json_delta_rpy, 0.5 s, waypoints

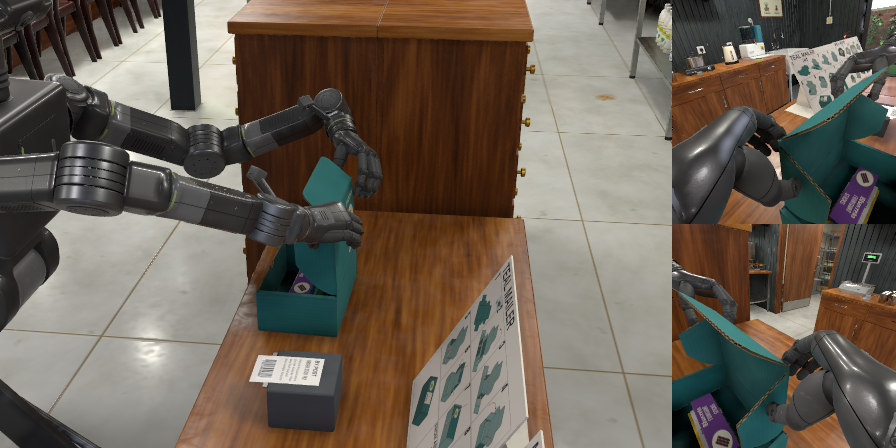R 607 24 208, -5 63 -78, 85 44 30, 42, tips 14 17 124, 21 75 125, 4 75 125, -12 75 122, -27 78 109. L 614 243 206, -9 -62 -78, -81 50 -30, 42, tips 14 -18 124, 21 -75 125, 4 -75 125, -12 -75 122, -27 -77 109. Base. Camera 827 -1425 929, -13 89 -43, 99 14 0

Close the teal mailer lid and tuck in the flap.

{"right": {"position": {"x": -34.9, "y": 8.9, "z": -22.3}, "rotation": {"roll": -0.1, "pitch": -7.0, "yaw": 0.1}, "grip": 0.41, "thumb": {"thumb_x": 2.0, "thumb_y": 2.2, "thumb_z": 0.0}, "index": {"index_x": 0.0, "index_y": -1.3, "index_z": 0.0}, "middle": {"middle_x": 0.0, "middle_y": 0.2, "middle_z": 0.0}, "ring": {"ring_x": 0.0, "ring_y": 0.2, "ring_z": 0.0}, "little": {"little_x": -0.1, "little_y": 0.2, "little_z": 0.0}}, "left": {"position": {"x": -34.5, "y": -6.4, "z": -22.4}, "rotation": {"roll": -0.4, "pitch": -6.9, "yaw": 0.0}, "grip": 0.41, "thumb": {"thumb_x": 3.0, "thumb_y": -2.1, "thumb_z": 0.0}, "index": {"index_x": 0.1, "index_y": 0.0, "index_z": 0.0}, "middle": {"middle_x": 0.1, "middle_y": -0.2, "middle_z": 0.0}, "ring": {"ring_x": 0.0, "ring_y": 0.6, "ring_z": 0.0}, "little": {"little_x": 0.0, "little_y": 0.2, "little_z": 0.0}}}
